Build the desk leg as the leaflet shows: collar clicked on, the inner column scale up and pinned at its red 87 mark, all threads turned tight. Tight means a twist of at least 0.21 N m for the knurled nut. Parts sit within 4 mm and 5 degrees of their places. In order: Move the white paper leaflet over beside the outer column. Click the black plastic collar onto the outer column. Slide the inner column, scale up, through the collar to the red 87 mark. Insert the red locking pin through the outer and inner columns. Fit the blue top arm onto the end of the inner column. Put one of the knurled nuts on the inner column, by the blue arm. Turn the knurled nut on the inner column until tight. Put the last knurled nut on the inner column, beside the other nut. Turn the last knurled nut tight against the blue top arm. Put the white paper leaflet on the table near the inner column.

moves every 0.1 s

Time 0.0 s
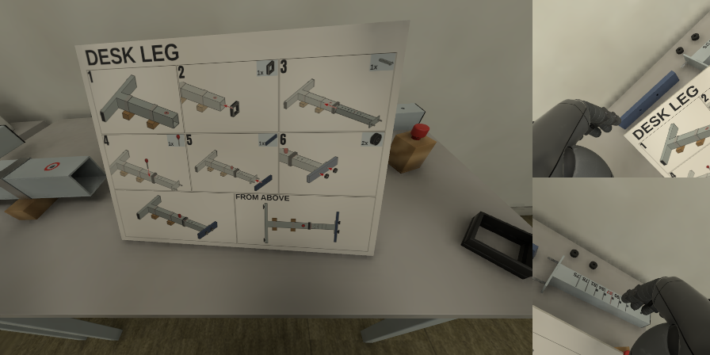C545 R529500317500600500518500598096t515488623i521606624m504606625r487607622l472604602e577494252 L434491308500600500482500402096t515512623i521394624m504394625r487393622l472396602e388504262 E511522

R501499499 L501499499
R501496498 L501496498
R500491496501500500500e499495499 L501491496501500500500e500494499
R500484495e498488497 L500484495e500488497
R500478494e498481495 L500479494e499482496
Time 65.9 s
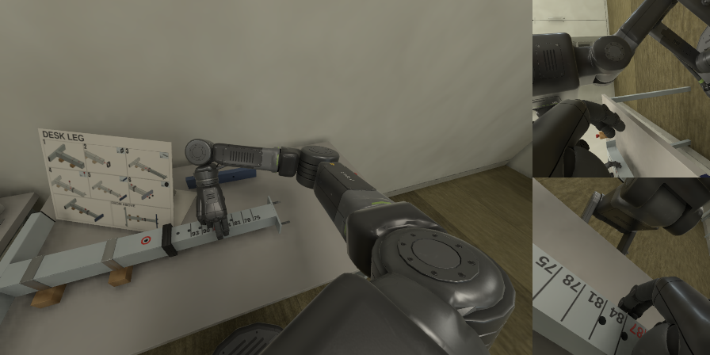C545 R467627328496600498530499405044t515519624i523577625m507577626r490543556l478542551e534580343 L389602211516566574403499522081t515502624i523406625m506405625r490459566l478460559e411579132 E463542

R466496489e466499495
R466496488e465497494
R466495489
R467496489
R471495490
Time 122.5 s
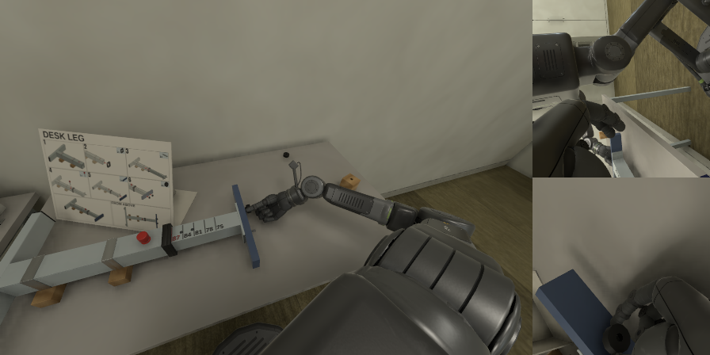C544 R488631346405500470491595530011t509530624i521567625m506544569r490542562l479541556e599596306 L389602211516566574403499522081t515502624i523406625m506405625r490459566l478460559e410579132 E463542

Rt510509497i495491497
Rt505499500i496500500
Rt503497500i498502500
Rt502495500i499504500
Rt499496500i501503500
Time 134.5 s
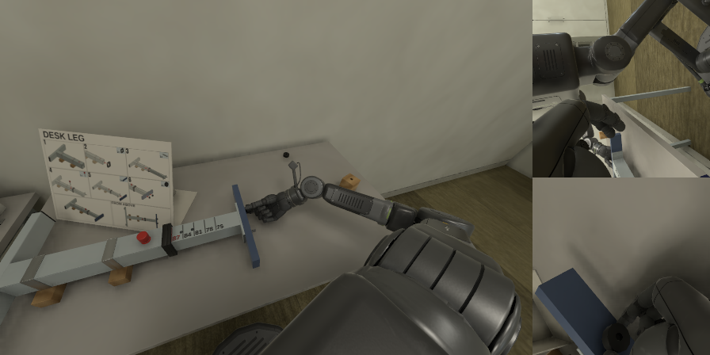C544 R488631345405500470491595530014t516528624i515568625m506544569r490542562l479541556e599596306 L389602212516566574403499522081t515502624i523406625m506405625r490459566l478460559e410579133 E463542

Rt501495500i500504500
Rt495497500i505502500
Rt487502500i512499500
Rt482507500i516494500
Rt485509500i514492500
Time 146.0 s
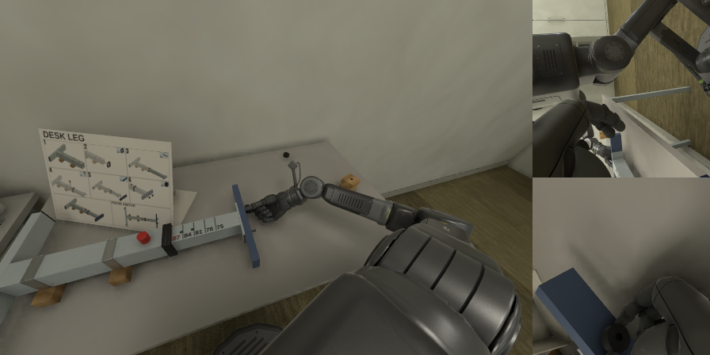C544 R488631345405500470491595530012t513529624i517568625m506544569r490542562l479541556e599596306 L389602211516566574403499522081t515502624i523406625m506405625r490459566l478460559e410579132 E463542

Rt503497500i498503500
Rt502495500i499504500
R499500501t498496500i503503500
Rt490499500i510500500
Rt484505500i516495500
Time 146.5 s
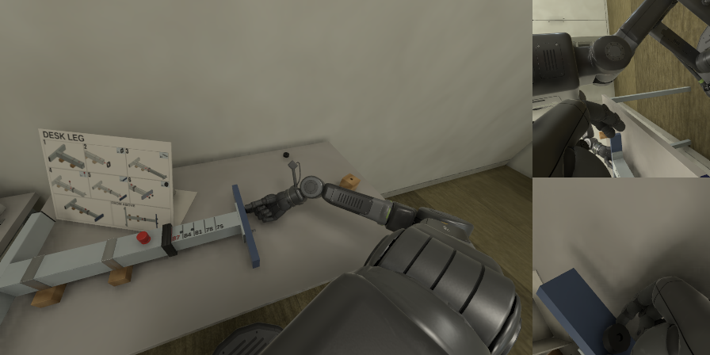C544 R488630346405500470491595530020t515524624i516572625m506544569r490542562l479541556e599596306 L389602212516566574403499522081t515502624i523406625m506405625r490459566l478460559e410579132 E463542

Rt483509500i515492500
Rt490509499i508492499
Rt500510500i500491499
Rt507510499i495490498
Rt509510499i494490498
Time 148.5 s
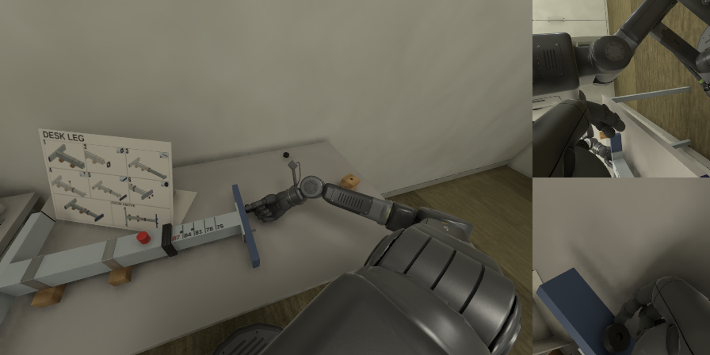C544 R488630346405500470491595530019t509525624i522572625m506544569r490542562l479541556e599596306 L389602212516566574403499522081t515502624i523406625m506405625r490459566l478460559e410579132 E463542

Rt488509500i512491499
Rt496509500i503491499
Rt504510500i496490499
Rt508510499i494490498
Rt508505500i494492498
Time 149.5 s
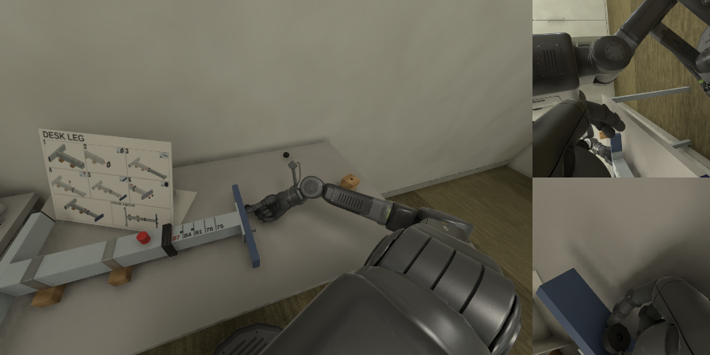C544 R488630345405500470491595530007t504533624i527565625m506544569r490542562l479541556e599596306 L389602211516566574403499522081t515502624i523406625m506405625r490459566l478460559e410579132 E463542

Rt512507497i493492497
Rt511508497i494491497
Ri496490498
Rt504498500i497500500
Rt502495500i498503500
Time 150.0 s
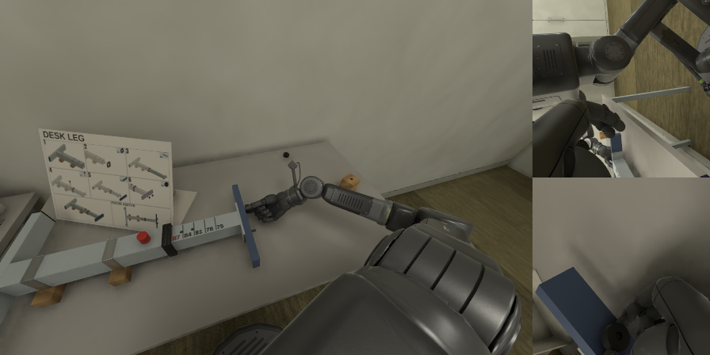C544 R488631345405500470491595530013t515529624i515569625m506544569r490542562l479541556e599596306 L389602211516566574403499522081t515502624i523406625m506405625r490459566l478460559e410579132 E463542

Ri499504500
Rt496497500i503502500
Rt489500500i511499500
Rt483505500i516494500
Rt484508500i515492500
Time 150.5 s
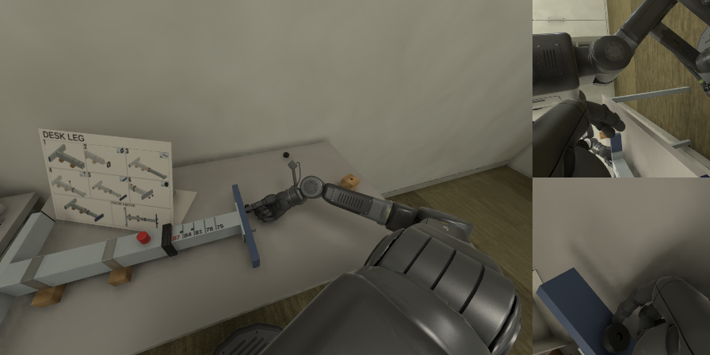C544 R488630346405500470491595530017t505525624i525570625m506544569r490542562l479541556e599596306 L389602212516566574403499522081t515502624i523406625m506405625r490459566l478460559e410579132 E463542

Rt492509500i507492499
Rt502510500i499491499
Rt508511499i494490498
Rt510507500
Ri495493498
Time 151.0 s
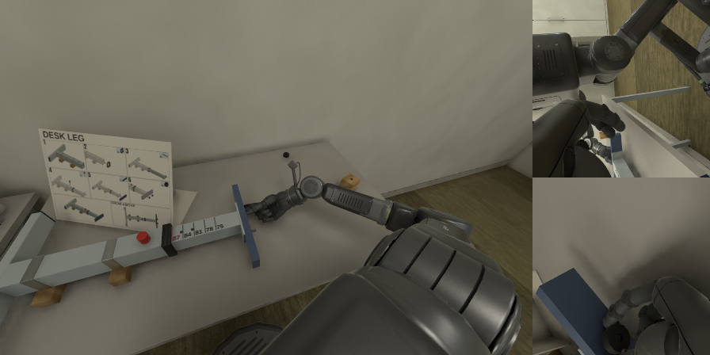C544 R488630346405500470491595530002t501536624i531562625m506544569r490542562l479541556e599596306 L389602211516566574403499522081t515502624i523406625m506405625r490459566l478460559e410579132 E463542

Rt508504499i494493497
Rt509504499i493494497
Rt510504498i492494497
Rt511505498i492493497
Rt512506498i492492498
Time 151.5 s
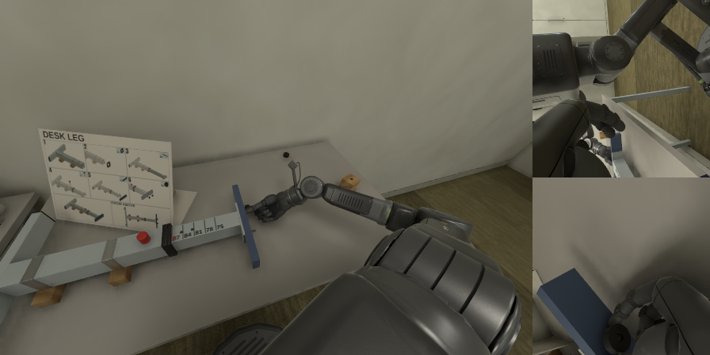C544 R488631345405500470491595530008t504532624i525566625m506544569r490542562l479541556e599596306 L389602211516566574403499522081t515502624i523406625m506405625r490459566l478460559e410579132 E463542

Rt512507498i493491498
Rt511509497
Rt506499500i497500500
Rt503497500i499502500
Rt502495500i499504500
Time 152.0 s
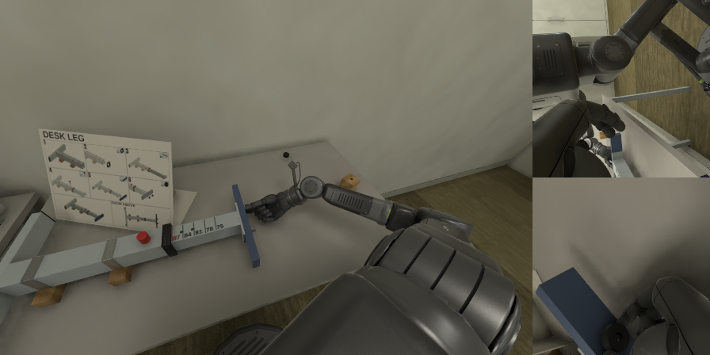C544 R488630345405500470491595530015t516528624i515570626m506544569r490542562l479541556e599596306 L389602211516566574403499522081t515502624i523406625m506405625r490459566l478460559e410579132 E463542

R499500501t498496500i501503499
Rt491498499i508501499
Rt484503500i514496500
Rt483508500i516492500
Rt489509500i510491500
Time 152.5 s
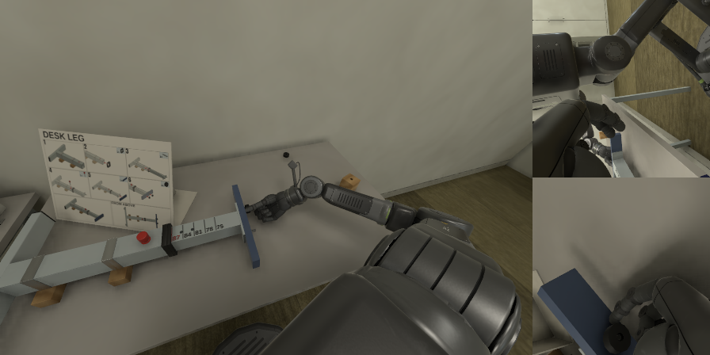C544 R488630346405500470490595530016t502526625i529568625m506544569r490542562l479541556e599596306 L389602212516566574403499522081t515502624i523406625m506405625r490459566l478460559e410579132 E463542

Rt498511499i503491499
Rt506511499i496490498
Rt508510499i493490497
Rt508505500i494493498
Rt508504500i494493498
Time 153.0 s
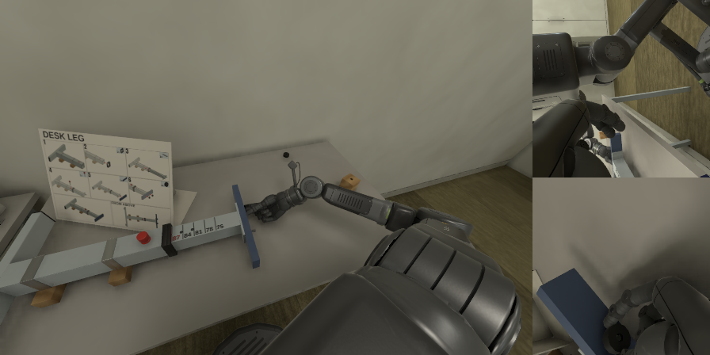C544 R488631345405500470491595530002t500536624i530562625m506544569r490542562l479541556e599596306 L389602211516566574403499522081t515502624i523406625m506405625r490459566l478460559e410579132 E463542

Rt509504500i494494498
Rt511504499i494494498
Rt512504498i493494497
Rt513505498i492493497
Rt513507498i492492497
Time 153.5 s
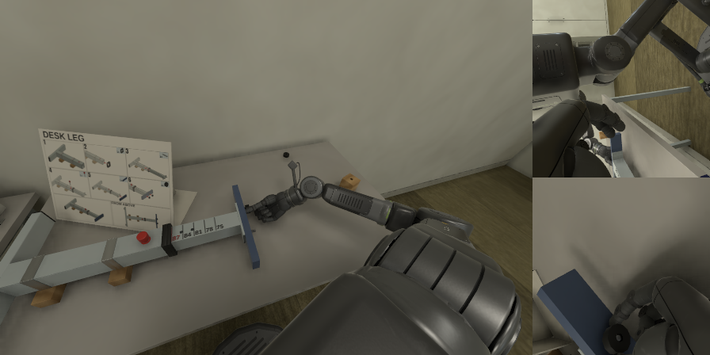C544 R488631345405500470491595530010t507531624i522567625m506544569r490542562l479541556e599596306 L389602211516566574403499522081t515502624i523406625m506405625r490459566l478460559e410579132 E463542

Rt512508497i494491497
hold
Rt505498500i498501500
Rt503495500i499504500
Rt501495500i499504500
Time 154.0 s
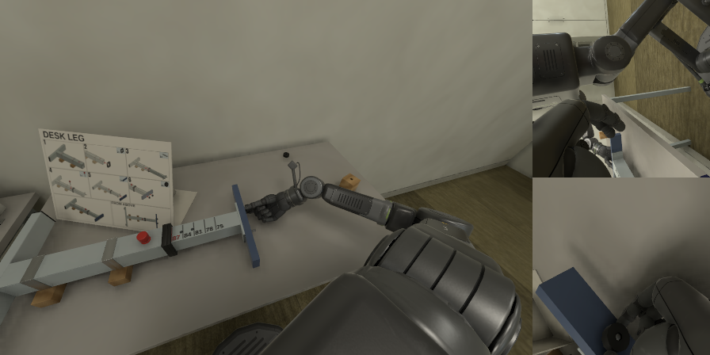C544 R488631345405500470491595530014t515528624i515569625m506544569r490542562l479541556e599596306 L389602212516566574403499522081t515502624i523406625m506405625r490459566l478460559e410579132 E463542

Rt495497500i505502500
Rt487501500i512498500
Rt482506500i516494500
Rt485509500i513492500
Rt494510499i506492499
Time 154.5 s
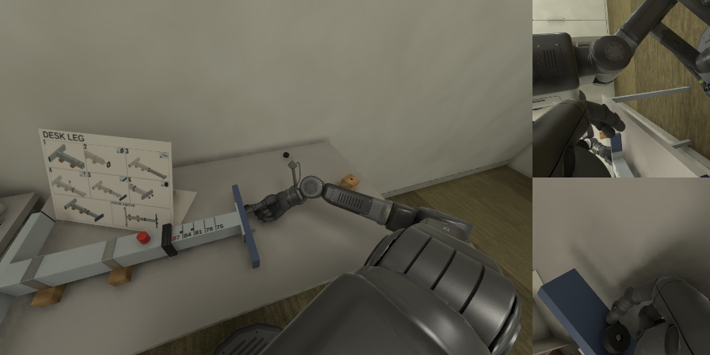C544 R488630346405500470491595530015t501527624i529568625m506544569r490542562l479541556e599596306 L389602212516566574403499522081t515502624i523406625m506405625r490459566l478460559e410579132 E463542

Rt503511499i498490498
Rt509511499i494489497
Rt509506500i494492498
Rt508504500
Rt508504500i494494498
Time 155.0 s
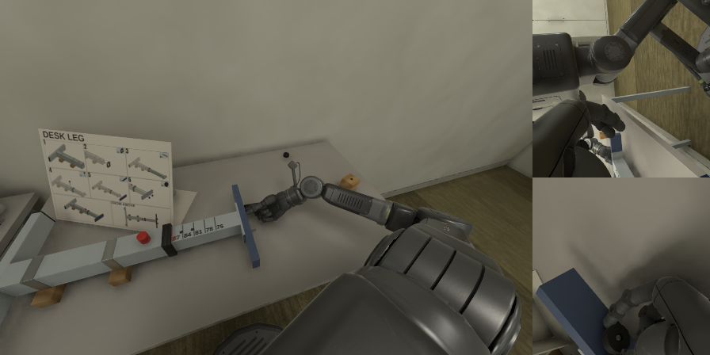C544 R488631345405500470491595530003t501536624i530562625m506544569r490542562l479541556e599596306 L389602211516566574403499522081t515502624i523406625m506405625r490459566l478460559e410579132 E463542

Rt509504499i493494498
Rt511504498i492494497
Rt512505498i492493497
Rt513506498i493493497
Rt512508498i493491498
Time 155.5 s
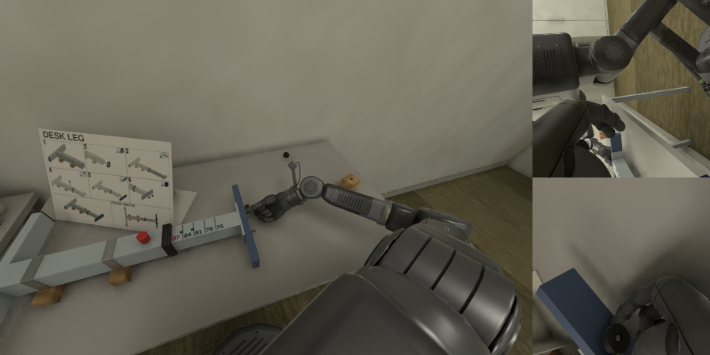C544 R488631345405500470491595530011t508530624i521567625m506544569r490542562l479541556e599596306 L389602211516566574403499522081t515502624i523406625m506405625r490459566l478460559e410579132 E463542

R499499501t510509497
Rt505499500i496500500
Rt503496500i498503500
Rt502495500i499504500
Rt498496500i503503500
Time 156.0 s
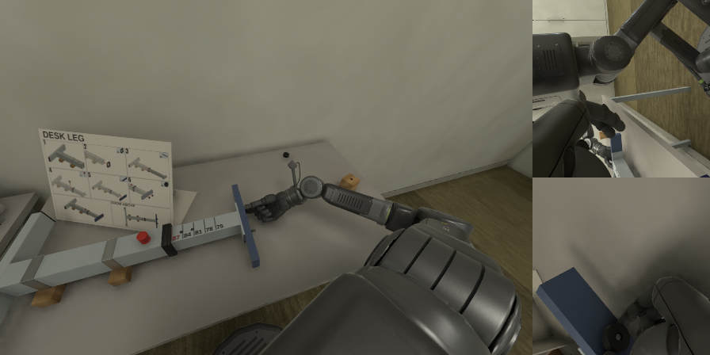C544 R487630345405500470491595530016t516527624i514570626m506544569r490542562l479541556e599596306 L389602212516566574403499522081t515502624i523406625m506405625r490459566l478460559e410579132 E463542

Rt490499500i510500500
Rt484504500i516496500
Rt483508499i515492499
Rt490510499i508491499
Rt499511500i500491499
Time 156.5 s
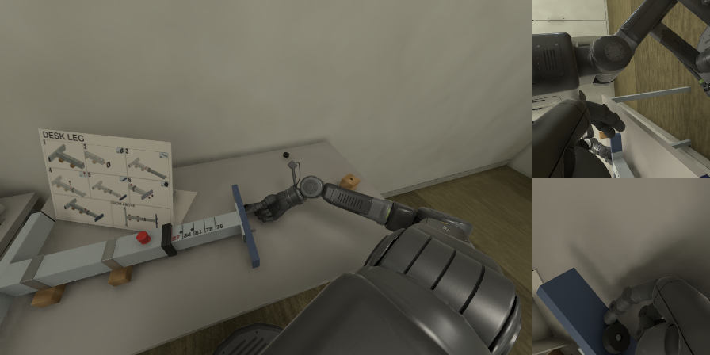C544 R487630345405500470491595530009t497530624i533565625m506544569r490542562l479541556e599596306 L389602212516566574403499522081t515502624i523406625m506405625r490459566l478460559e410579132 E463542

Rt507511500i495490498
Rt509510499i494490497
Rt509505500i495493498
Rt509504499i495493498
Rt510503499i494494498
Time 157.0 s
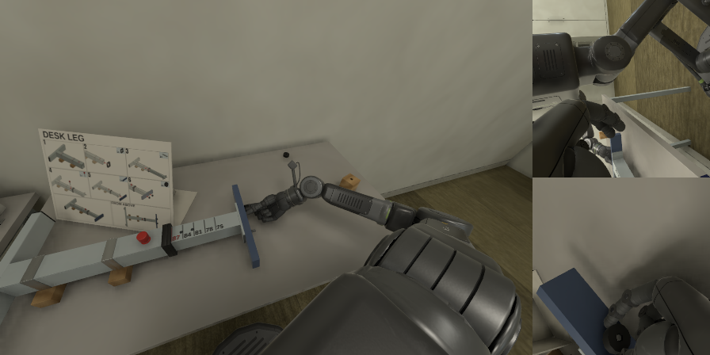C544 R487630345405500470491595530002t500536624i530562625m506544569r490542562l479541556e599596306 L389602211516566574403499522081t515502624i523406625m506405625r490459566l478460559e410579132 E463542

Rt511503499i493494498
Rt512504498i492494497
Rt512506498i491493497
Rt512507498i492492497
Rt511508497i494491497
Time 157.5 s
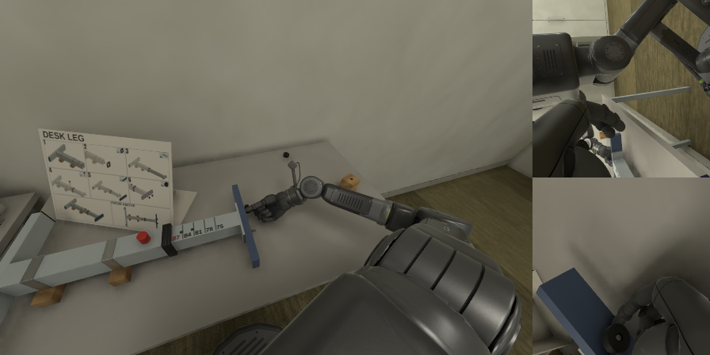C544 R487631345405500470491595530012t509530624i519568625m506544569r490542562l479541556e599596306 L389602211516566574403499522081t515502624i523406625m506405625r490459566l478460559e410579132 E463542

Rt509509498
Rt504497500i498501500
Rt503494500i499504500
Rt501495500i501504500
Rt494497500i507502500
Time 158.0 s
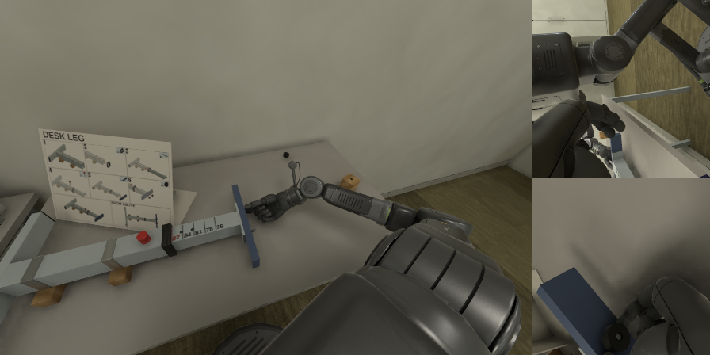C544 R487630345405500470490595530017t516526624i515571625m506544569r490542562l479541556e599596306 L389602211516566574403499522081t515502624i523406625m506405625r490459566l478460559e410579132 E463542

Rt486503500i513497500
Rt483507500i516493500
Rt487509500i511491500
R499501500500500499500t495511499i504491499
Rt504511499i497490498
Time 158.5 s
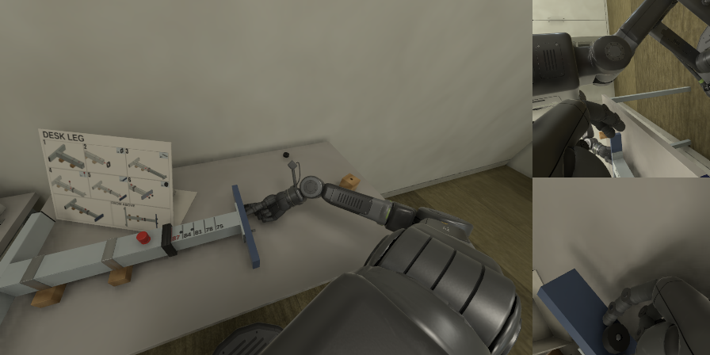C544 R487630346405500470491595530007t497532624i533563625m506544569r490542562l479541556e599596306 L389602212516566574403499522081t515502624i523406625m506405625r490459566l478460559e410579132 E463542

Rt509511499i494490497
Rt509506500i494492498
Rt508504500i494493498
Rt509503500i494494498
Rt510503499i493494497
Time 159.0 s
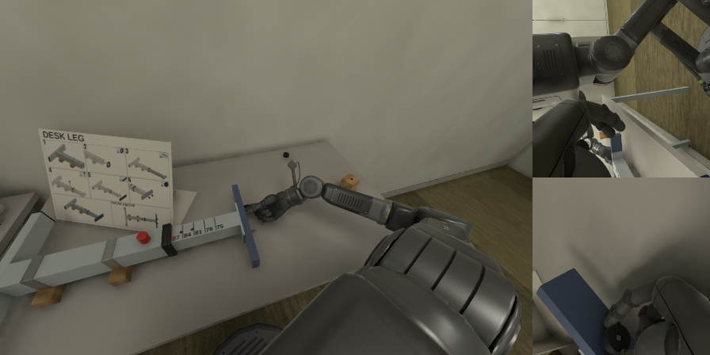C544 R487631346405501470491595530004t501535624i529563625m506544569r490542562l479541556e599596306 L389602211516566574403499522081t515502624i523406625m506405625r490459566l478460559e410579132 E463542

Rt512504498i493494497
Rt513505498i492494497
Rt513506498i492493498
Rt512508498i493491498
Rt510509498
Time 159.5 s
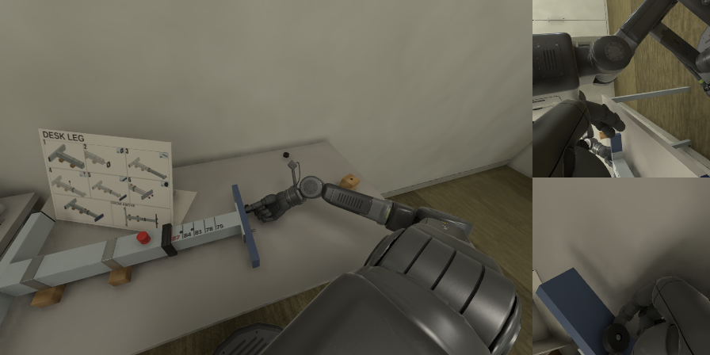C544 R487631345405501470491595530012t511529624i517568625m506544569r490542562l479541556e599596306 L389602211516566574403499522081t515502624i523406625m506405625r490459566l478460559e410579132 E463542

Rt505498500i497500500
Rt503495500i498503500
Rt502495500i499504499
Rt497496500i504503499
Rt489500500i511500500
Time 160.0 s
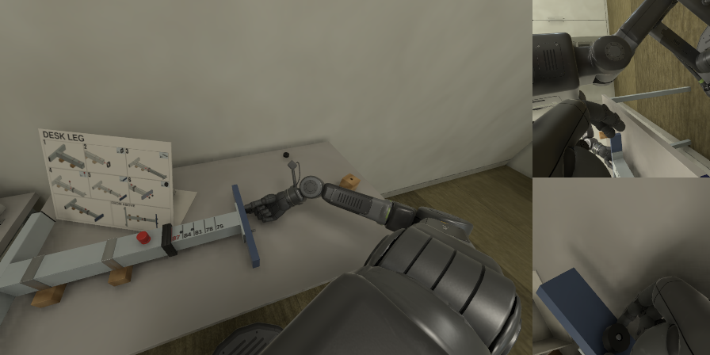C544 R487630345405501470491595530018t515525624i515572625m506544569r490542562l479541556e599596306 L389602212516566574403499522081t515502624i523406625m506405625r490459566l478460559e410579132 E463542

Rt483505500i516495500
Rt484508500i515492500
Rt491510499i507491499
Rt501511499i499490499
Rt508511499i494489498
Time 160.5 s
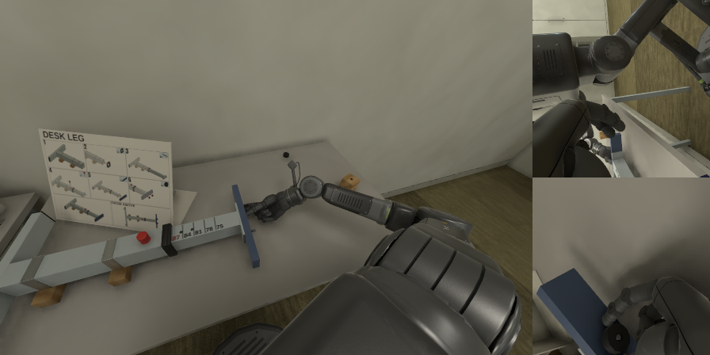C544 R487630346405501470491595530005t497533624i532562625m506544569r490542562l479541556e599596306 L389602212516566574403499522081t515502624i523406625m506405625r490459566l478460559e410579132 E463542

Rt510507500i494492498
hold
Rt508504500i494494498
Rt510504499i494494498
Rt511504498i492495497
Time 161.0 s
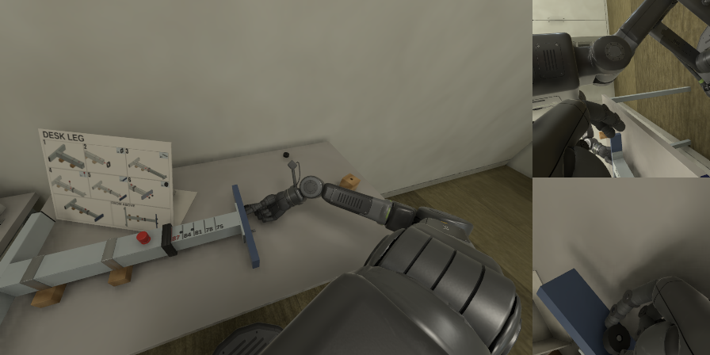C544 R487631346405501470491595530005t502534624i528563625m506544569r490542562l479541556e599596306 L389602211516566574403499522081t515502624i523406625m506405625r490459566l478460559e410579132 E463542

Rt512504498i492494497
Rt513506498i492493497
Rt512507498i493492498
Rt511509498
Rt507499500i497500500
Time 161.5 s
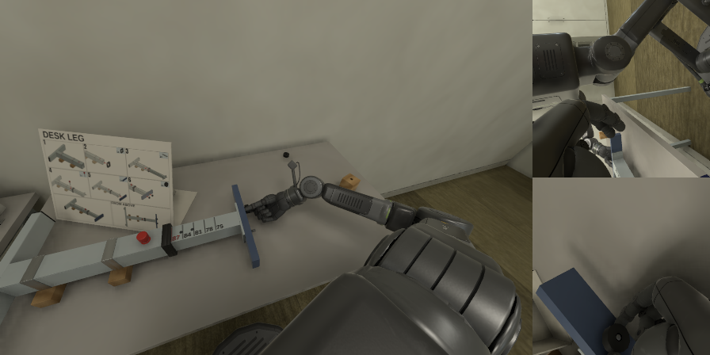C544 R487631345405501470491595530012t512529624i516568625m506544569r490542562l479541556e599596306 L389602211516566574403499522081t515502624i523406625m506405625r490459566l478460559e410579132 E463542

Rt504497500i498502500
Rt503495500i498504500
Rt500496500i501503499
Rt493498500i508501499
R499500500t485503500i514497500
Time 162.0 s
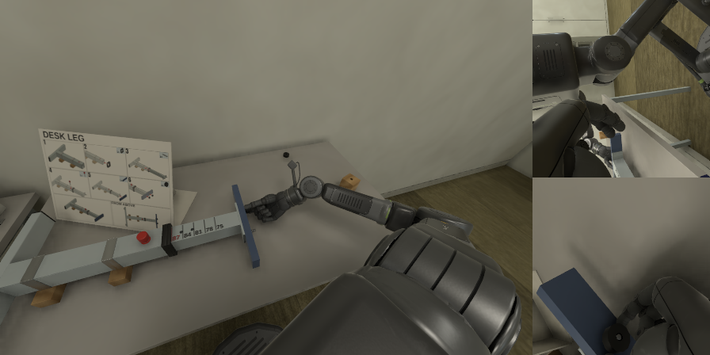C544 R487630346405501470491595530019t514525624i517572625m506544569r490542562l479541556e599596306 L389602212516566574403499522081t515502624i523406625m506405625r490459566l478460559e410579132 E463542

Rt483507500i516493500
Rt488509500i511491500
Rt496511499i502491499
Rt505512499i495490498
Rt509512499i493490498
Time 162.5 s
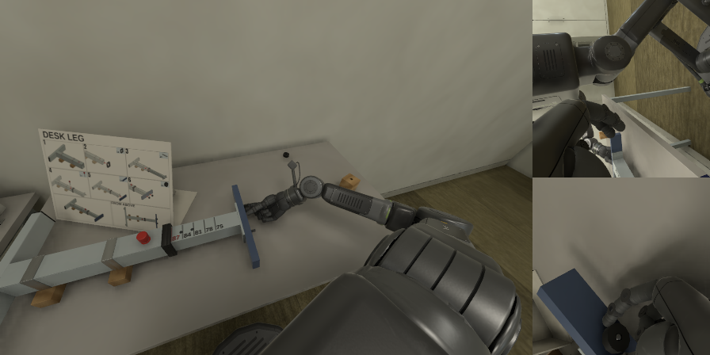C544 R487630345405501470491595530003t498535624i532562625m506544569r490542562l479541556e599596306 L389602212516566574403499522081t515502624i523406625m506405625r490459566l478460559e410579132 E463542

Rt509506500i495492498
Rt509504500i495494498
Rt510503500i494494498
Rt511503499i493494498
Rt512504498i492494497
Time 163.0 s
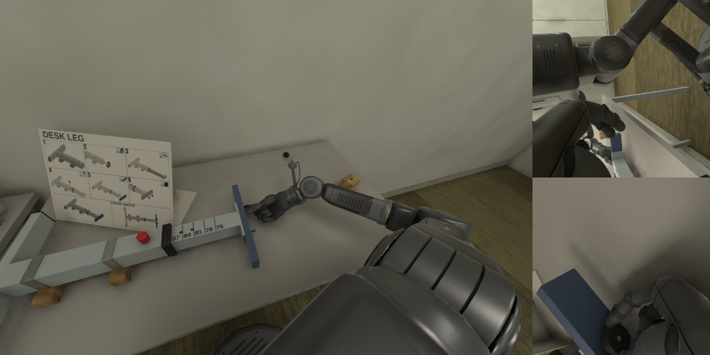C544 R487631345405501470491595530006t502534624i527564625m506544569r490542562l479541556e599596306 L389602211516566574403499522081t515502624i523406625m506405625r490459566l478460559e410579132 E463542

Rt513505498i492494497
Rt514506498i492493497
Rt514507498i494492497
hold
Rt510505499i499493498
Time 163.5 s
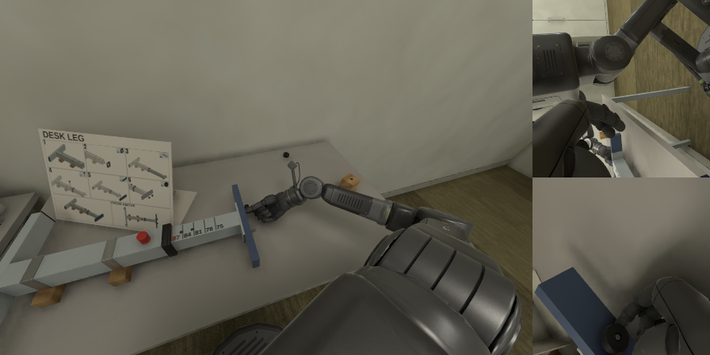C544 R487631345405501470491595530010t509531623i516567625m506544569r490542562l479541556e599596306 L389602211516566574403499522081t515502624i523406625m506405625r490459566l478460559e410579132 E463542

Rt508499500i499499500
Rt507493501i499504500
Ri498504500
Rt503495501i499503500
R499500501t500497500i500502500
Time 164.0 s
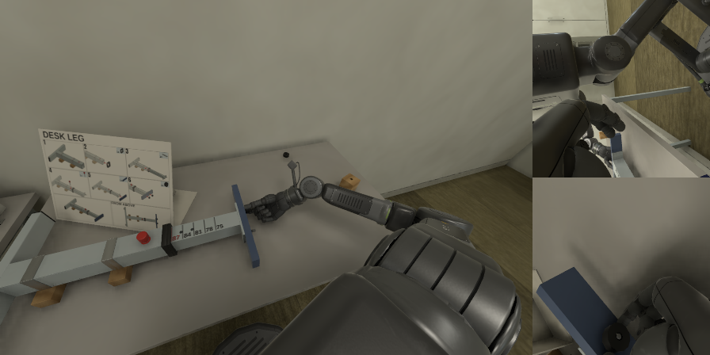C544 R487630345405500470491595530018t516526624i514572625m506544569r490542562l479541556e599596306 L389602212516566574403499522081t515502624i523406625m506405625r490459566l478460559e410579132 E463542

Rt499498500i501501500
Rt500501500i500499500
Rt500499500i500499500m500500502r500500501
Rt499498501m500499505r500500502l500499503
Rt499497501m500499504l500498503
Rt499496501m500500502r500500502l500499503
R500500501m500500501r500499501
R500501501t500496500r500499501
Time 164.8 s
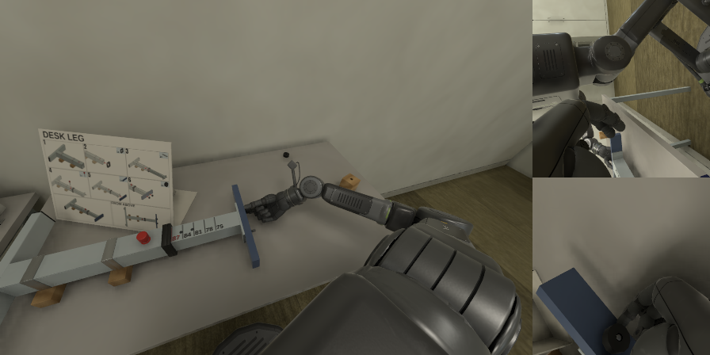C544 R487630345405501470491595530021t515522625i515572625m506544574r490542564l478539559e599596306 L389602211516566574403499522081t515502624i523406625m506405625r490459566l478460559e410579132 E463542

Rt500499500
Rr500499501
Rt500501500
Rr500499501
Rt500502500i500500501
R500499501t500508500i500495501
Rt500511500i500489500
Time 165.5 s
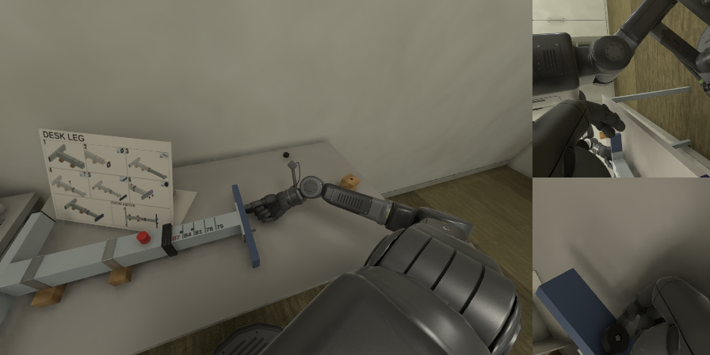C544 R488631346405501470491595530017t515525625i515570626m506543574r490540566l478539559e599596306 L389602212516566574403499522081t515502624i523406625m506405625r490459566l478460559e410579132 E463542

R500499502t501510498i501491498
Rt501509497i501491497m500500498r500500498l501500499
R500499501498500500500t501512497i502487497l501500498
R500499501494500498500t501512497i502486497m500500497r500500497
R500500502492500497500t501513497i502485496
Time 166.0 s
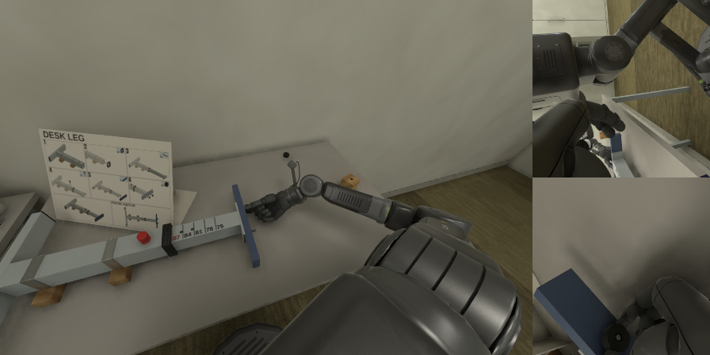C544 R488630346405501470493596525012t514529624i515568626m507543571r490540563l479539557e598596307 L389602212516566574403499522081t515502624i523406625m506405625r490459566l478460559e410579132 E463542

R500500502491500497500t501514497i502484496m500500498r500501498l500501499
R500500501491500497500t502515496i502483495
R500499501490500497500t504517495i502482495l500500499
R500499501491500497500
R500499501491500497500t506519495i503480494m500500499l500500499
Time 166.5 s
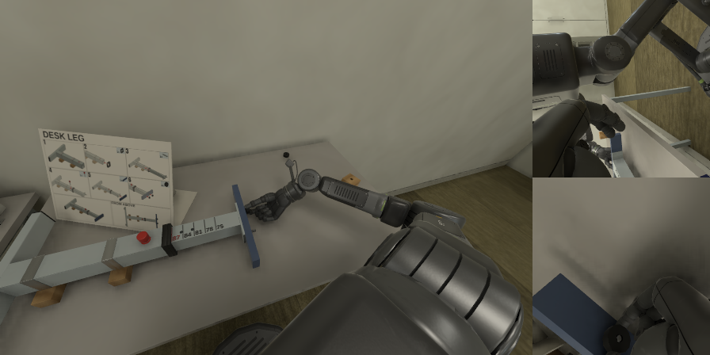C544 R488630346405501470497599510011t513529624i515567626m507543570r490541562l479540556e597595310 L389602211516566574403499522081t515502624i523406625m506405625r490459566l478460559e410579132 E463542

R500500501491500497500
R500500501490500497500t506520494i504478493r500500499
R500499501490500497500t505522493i503477492m500500499
R500499501491500497500t506523492i503476491l500500499
R500499501491500497500t506524492i503475491r500500499
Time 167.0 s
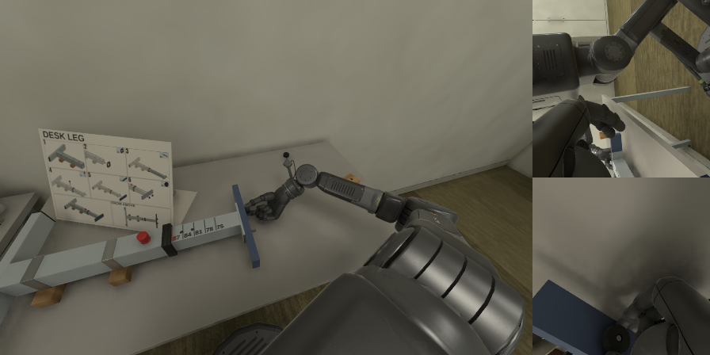C544 R488630346405501470502600495011t513529624i515567626m507543569r490541561l478540555e595595312 L389602211516566574403499522081t515502624i523406625m506405625r490459566l478460559e410579132 E463542

R500499501491500498500t506525491i504474491m500500499
R500500501491500497500t507526490i505473490
R500499501491500497500
R500499501493500498500t507528490i505471489m500501499r500501499l500501499
R500500501496500499500t507528489i503470488
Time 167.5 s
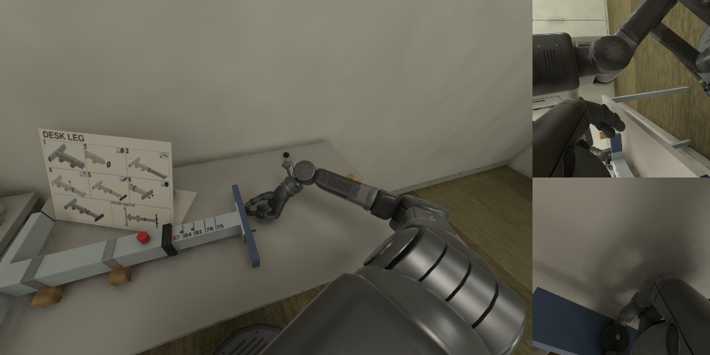C544 R488630346405500470506598482011t513530624i518567626m507544567r490541560l478541554e592596314 L389602211516566574403499522081t515502624i523406625m506405625r490459566l478460559e410579132 E463542

Rt508529489i503468487
Rt508530487i503468486m500500499
Rt509532487i505467486r499500499
R500499501499500500500
R500500501495500499500t509534485i505465484m500500499l501500499
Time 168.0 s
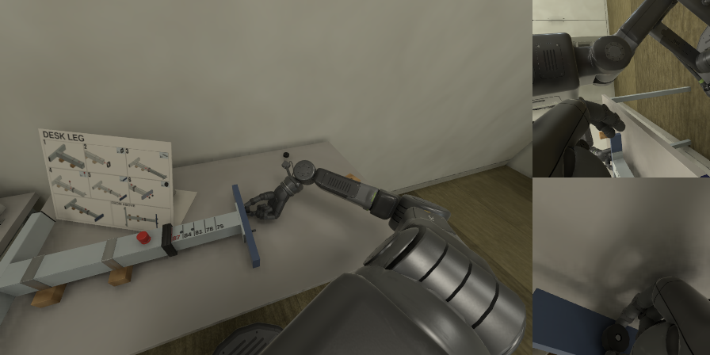C544 R488630346405500470507598480011t514530624i516567626m507544566r490542559l478541554e592596315 L389602211516566574403499522081t515502624i523406625m506405625r490459566l478460559e410579132 E463542

R500500501492500498500r500500499
R500500501490500497500t509536484i506464483m500500499r500501499
R500499501490500497500t509537483i506463483m500500499r500501499l500500499
R500499501490500497500t510538482i507462482m500500499r500501499
R500499501491500497500t510539481m500500499r500501498
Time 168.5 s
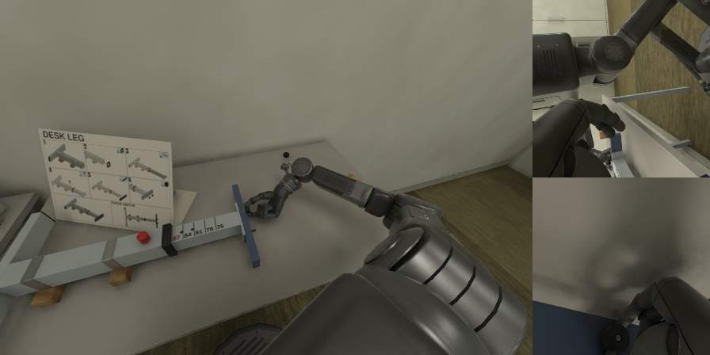C544 R488630346405500470510594467011t513530624i516567626m507544565r490543558l478541552e589597316 L389602211516566574403499522081t515502624i523406625m506405625r490459566l478460559e410579132 E463542

Ri507461481m500501498l500501499
Rt510538482i507462482
Rt511537482i507463482
Rt511536483i507463483
Rt510533486i506467486
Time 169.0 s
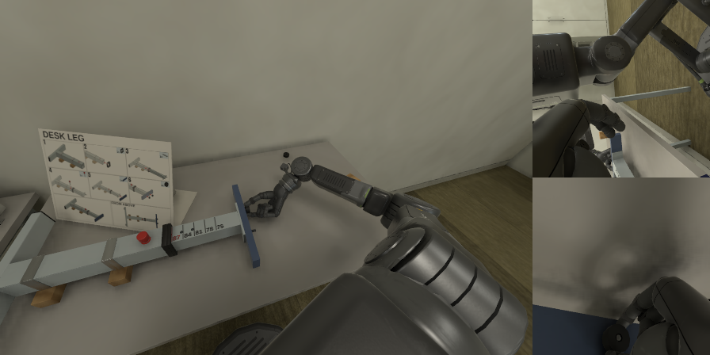C544 R488630346405500470512592463011t514530624i515567626m507545563r490543556l478542551e589597317 L389602211516566574403499522081t515502624i523406625m506405625r490459566l478460559e410579132 E463542

Rt504516496i502484496
Rt499500500i501500500
R500500501t500499500i501501500
Rt500499500i500501500
Rt500498500i500501500
Rt500497500i500503500
